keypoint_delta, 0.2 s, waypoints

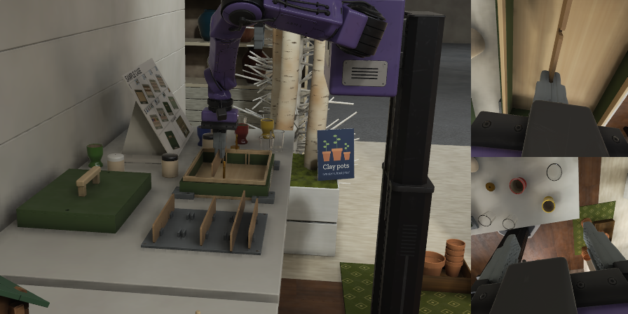R 85 212 2124, 0 100 0, 10 0 100, 94. L -36 461 1624, 0 100 3, 99 0 -12, 3. Base. Camera 533, 0 28 96, 100 -2 0

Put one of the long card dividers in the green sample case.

R499500501502499498502501498 L500503504496499493505499492 B501500500
